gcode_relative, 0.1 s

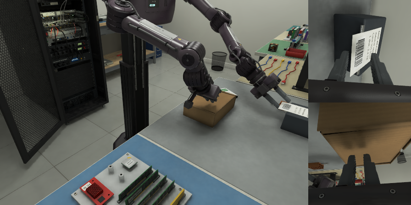R 574 -76 101, -13 69 -71, -98 -18 0, 13. L 769 152 88, 82 17 -54, 53 11 84, 36. Base. Camera 1017 -733 520, -67 54 -50, 63 78 0

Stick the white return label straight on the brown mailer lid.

T1 G91 G1 X1.6 Y-0.4 Z0.3 A0.0 B0.0 C0.0 S11.6
